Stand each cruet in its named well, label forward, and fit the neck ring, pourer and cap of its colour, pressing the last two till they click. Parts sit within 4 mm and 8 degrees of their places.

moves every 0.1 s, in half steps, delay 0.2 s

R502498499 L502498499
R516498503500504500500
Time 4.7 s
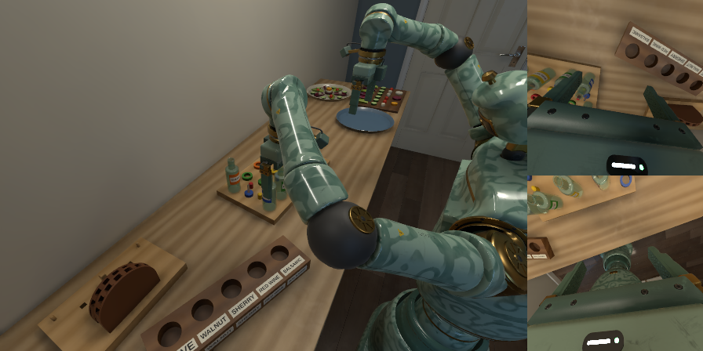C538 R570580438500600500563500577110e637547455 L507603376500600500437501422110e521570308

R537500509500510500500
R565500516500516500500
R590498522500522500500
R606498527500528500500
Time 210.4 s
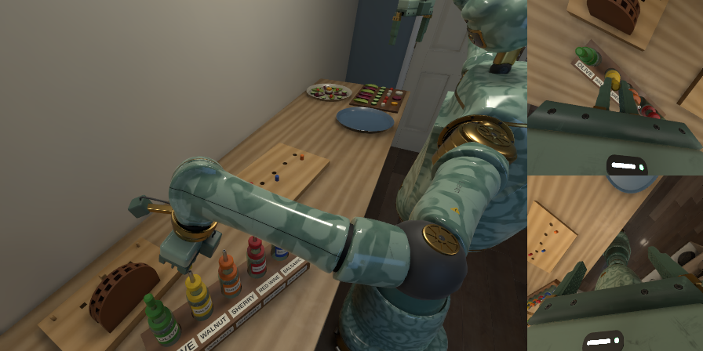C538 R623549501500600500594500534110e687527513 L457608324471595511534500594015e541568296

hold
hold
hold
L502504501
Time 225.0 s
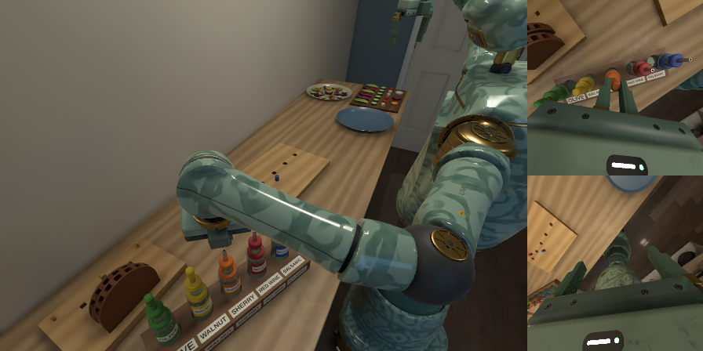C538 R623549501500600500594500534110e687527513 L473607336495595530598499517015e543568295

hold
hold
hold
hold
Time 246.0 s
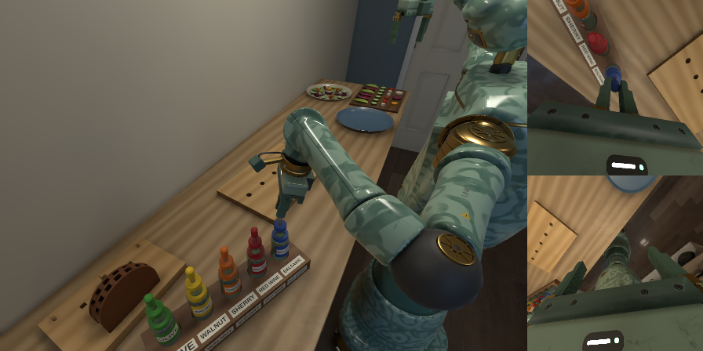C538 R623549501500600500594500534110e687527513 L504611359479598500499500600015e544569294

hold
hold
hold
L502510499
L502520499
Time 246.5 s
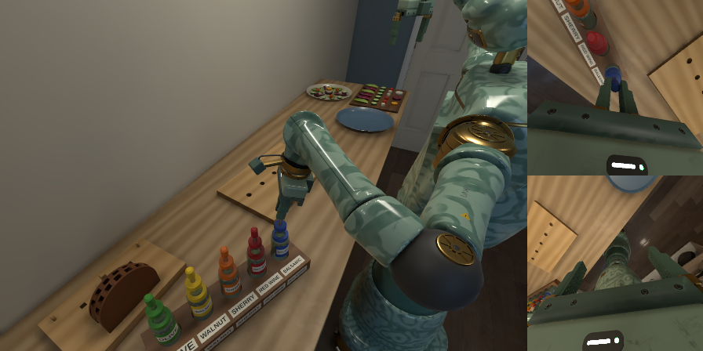C538 R623549501500600500594500534110e687527513 L504613359479598500499500600015e544569294

L500522500
L500518500
L502520499
L499524498
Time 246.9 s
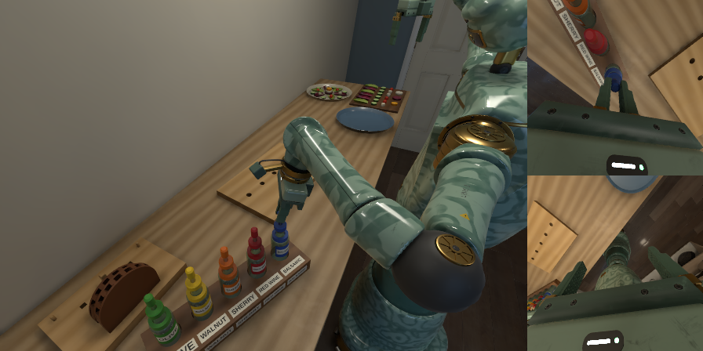C538 R623549501500600500594500534110e687527513 L504615360479598500499500600015e545569293

hold
hold
hold
hold
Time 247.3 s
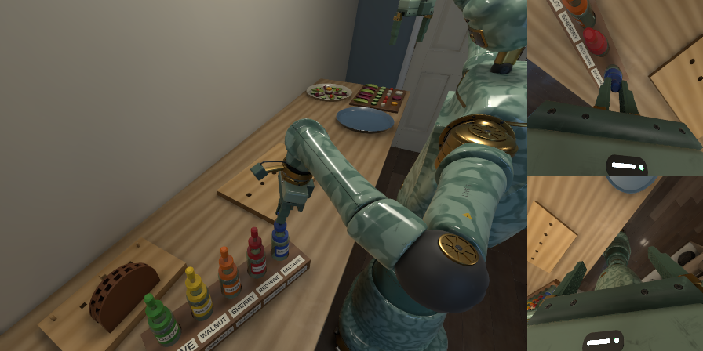C538 R623549501500600500594500534110e687527513 L504616360478598500499500600015e545569293

L499510498
L499504498499500498516
L500502500499500498500
hold
hold
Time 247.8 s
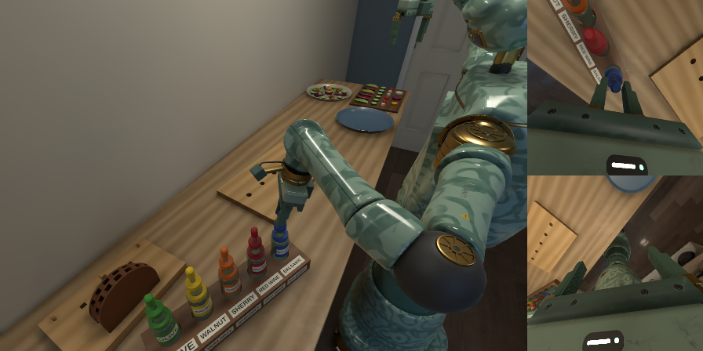C538 R623549501500600500594500534110e687527513 L504617359479598500499500600031e545569293

L502494499
L500476500
L502454499500500500539
L516428500
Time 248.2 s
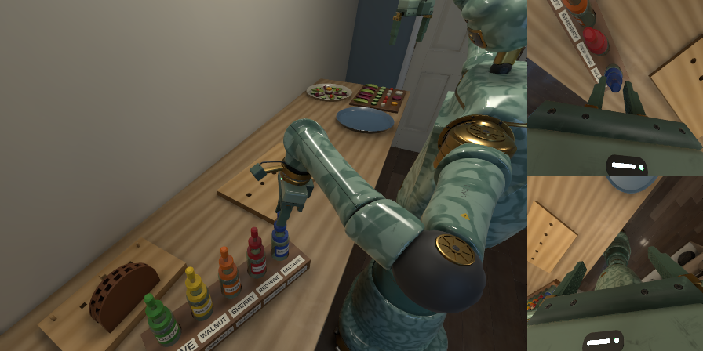C538 R623549501500600500594500534110e687527513 L504615359479598500499500600031e545569293

L534414497
L553426496
L565446496
L555468497
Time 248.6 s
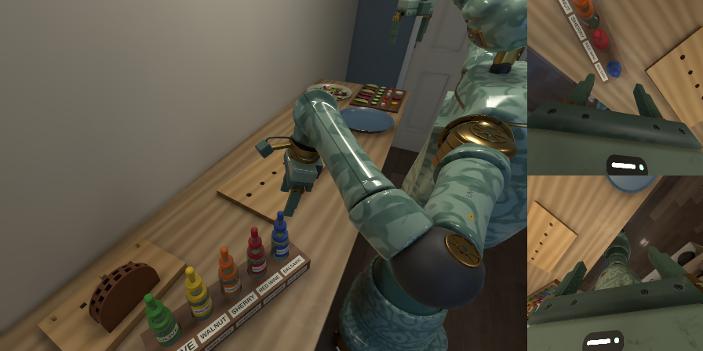C538 R623549501500600500594500534110e687527513 L509601359479598500499500600070e544568294

L537480498
L518490499
hold
hold
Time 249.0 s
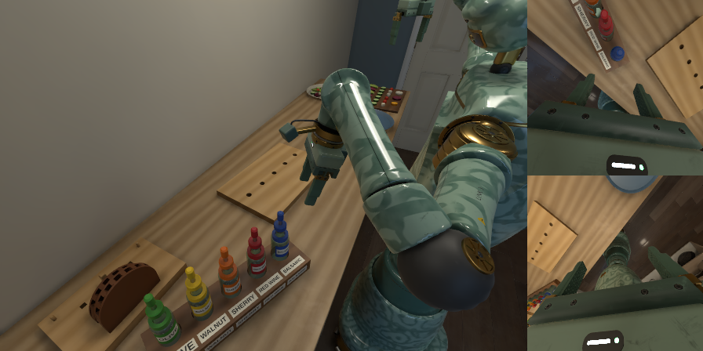C538 R623549501500600500594500534110e687527513 L519594358478598500499500600070e546567293

hold
hold
hold
hold
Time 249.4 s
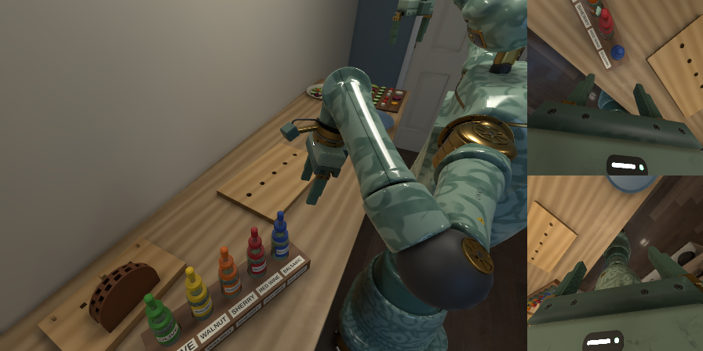C538 R623549501500600500594500534110e687527513 L519594358479598500499500600070e545567293

hold
hold
hold
hold
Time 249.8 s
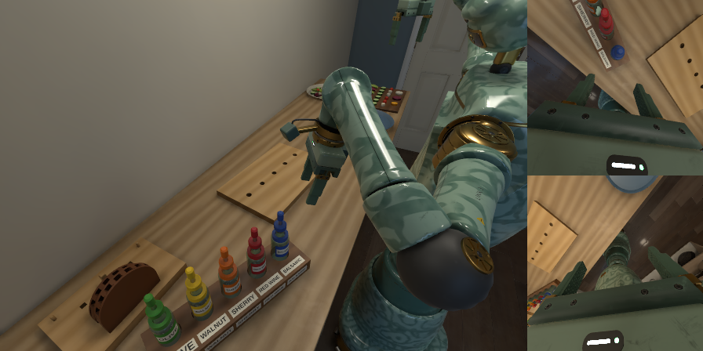C538 R623549501500600500594500534110e687527513 L519594359479598500499500600070e545567293

done
